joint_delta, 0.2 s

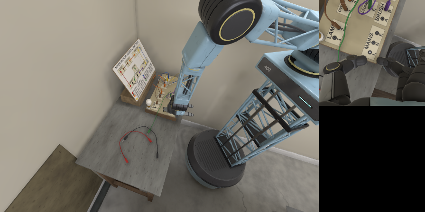R joints 0 72 -11 112 -72 16 -97, 513 -211 903, -17 -43 -89, -96 27 5, 23, tips 0 -24 158, 30 125 157, 0 22 160, -30 125 157. Torso joints 851. Base. Camera 820 333 1732, -20 -58 -79, -96 26 6

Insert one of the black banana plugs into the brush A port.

R585480591477533482418499t500500500i500500500m500500500r500500500
